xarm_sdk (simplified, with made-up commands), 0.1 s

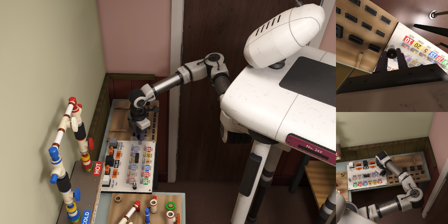R 676 26 58, 0 0 -100, -96 26 0, 25. Base. Camera -33 845 1156, 42 -62 -66, -82 -57 1
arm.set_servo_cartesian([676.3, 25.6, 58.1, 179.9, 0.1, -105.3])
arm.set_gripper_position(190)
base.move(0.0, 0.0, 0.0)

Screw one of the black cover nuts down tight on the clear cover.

arm.set_servo_cartesian([676.3, 25.6, 59.1, 179.9, 0.1, -105.3])
arm.set_gripper_position(275)
base.move(0.0, 0.1, 0.0)
